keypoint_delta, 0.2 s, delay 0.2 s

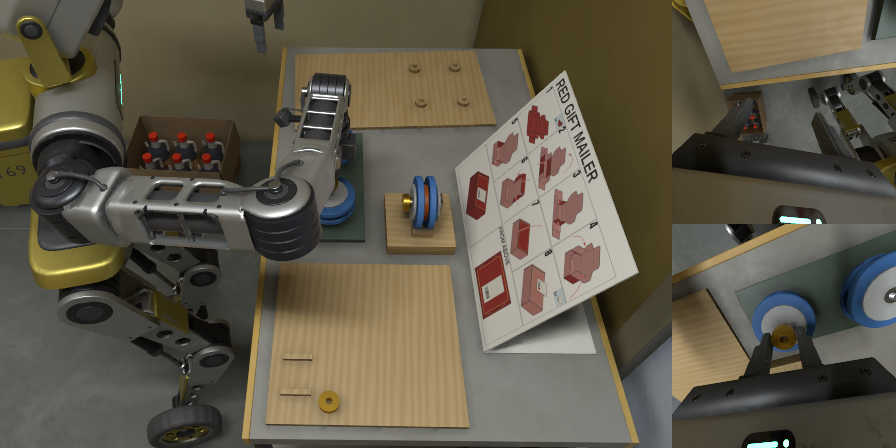R -10 803 697, 0 100 0, 10 0 99, 33. L -145 768 1097, 0 100 0, -36 0 -93, 83. Base. Camera 909, 0 80 60, 100 0 0

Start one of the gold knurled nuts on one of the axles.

R500509500500500505499500495 L500500500 B500500500
